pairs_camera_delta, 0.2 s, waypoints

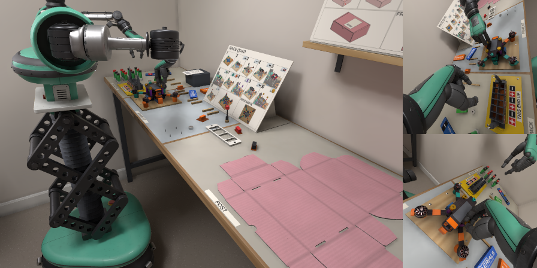R -194 -247 1331, 2 89 46, -69 -32 65, 0, tips 14 42 121, 24 57 124, 5 55 124, -10 40 63, -21 39 56. L -358 -437 1489, 1 88 47, -92 -17 35, 21, tips 15 -22 125, 15 -72 125, 6 -44 75, -10 -40 66, -21 -39 60. Base. Camera 494, -1 -88 -47

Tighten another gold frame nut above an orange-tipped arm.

R: position x=-3 y=-2 z=+0 rotation rx=+1.0 ry=+12.1 rz=+6.8 thumb thumb_x=+2 thumb_y=+11 thumb_z=-5 index index_x=-2 index_y=-7 index_z=-2 middle middle_x=+0 middle_y=-5 middle_z=-3 ring ring_x=+0 ring_y=+0 ring_z=-2 little little_x=+1 little_y=+1 little_z=-2 | L: position x=-1 y=+0 z=+1 grip=-1 thumb thumb_x=+0 thumb_y=+0 thumb_z=+0 index index_x=+0 index_y=+0 index_z=+0 middle middle_x=-1 middle_y=+0 middle_z=+1 ring ring_x=+0 ring_y=+0 ring_z=+0 little little_x=+0 little_y=+0 little_z=+0 | base forward=+0 left=+0 turn_left=+0.0
